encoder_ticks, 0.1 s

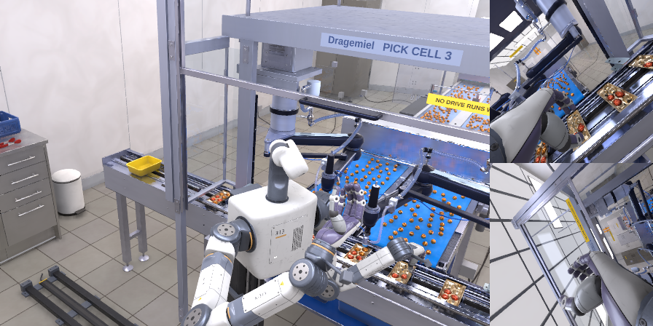R joints 79 42 -43 99 19 40 -99, 459 -132 770, -30 14 94, 5 99 -13, 45, tips 15 17 124, 21 77 125, 4 77 126, -12 78 122, -27 79 109. L joints 9 -1 38 131 -53 -95 35, 298 554 161, -6 33 -94, 16 -93 -34, 45, tips 15 -16 124, 24 -77 125, 6 -77 125, -10 -40 66, -21 -39 60. Torso joints 824. Base. Camera 1052 -843 1242, -74 52 -42, 56 83 4
2950,2529,1558,3173,2264,2505,922,45,15,17,124,21,77,125,4,77,126,-12,78,122,-27,79,109,2151,2034,2476,3535,1440,971,2441,45,15,-16,124,24,-77,125,6,-77,125,-10,-40,66,-21,-39,60,824,0,0,2048

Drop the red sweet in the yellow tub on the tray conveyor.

2950,2532,1560,3178,2266,2502,922,45,15,17,124,21,77,125,4,77,126,-12,77,122,-28,80,109,2150,2033,2476,3539,1441,971,2440,45,15,-17,124,24,-77,125,6,-76,125,-10,-40,66,-22,-39,60,824,39,15,2066
